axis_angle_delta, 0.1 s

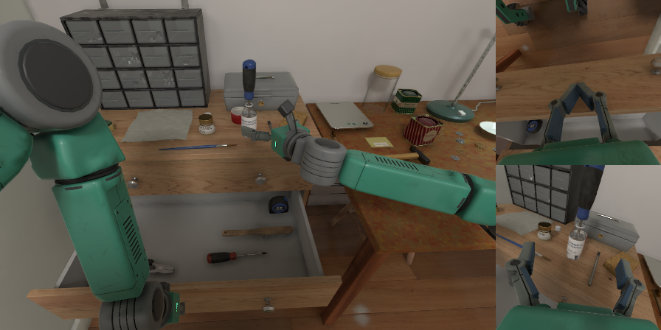R 655 -82 426, 91 37 -16, 38 -93 0, 116. L 322 159 127, 27 -4 -96, -7 100 -6, 0. Base. Camera 128 -6 745, 75 -4 -66, -5 -100 0

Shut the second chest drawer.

right position: 0.0 0.0 0.0; rotation: -0.04 -1.00 0.02 0.1
left position: 0.3 0.0 -1.4; rotation: 0.54 0.61 0.58 0.2; gripper: 0.0
base: 0.0 0.0 0.0
